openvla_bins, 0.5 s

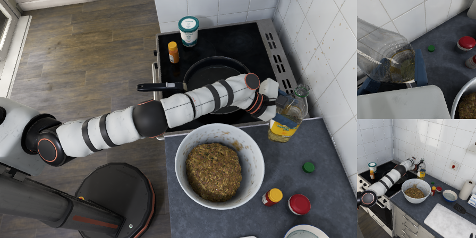R 340 12 734, 88 42 21, -28 83 -48, 74. Camera 860, -9 -46 -88

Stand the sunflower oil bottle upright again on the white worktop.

135 144 147 138 133 133 191
